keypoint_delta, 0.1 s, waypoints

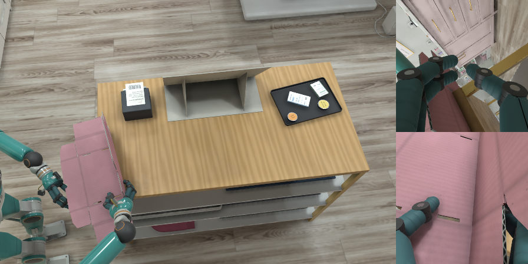R -292 1356 469, -27 53 80, 85 -26 46, 59, tips 0 -39 145, 12 38 147, -12 38 147. L -496 1439 446, 69 23 -68, 26 80 54, 10, tips 0 14 146, 12 -13 147, -12 -13 147. Base. Camera 2203, 1 88 47, 100 -1 0

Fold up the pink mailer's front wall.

R498509499505501502498503498t500496500i500493499m500500500 L501501499499497498501504503t500500500i500500500m500500500 B500500500
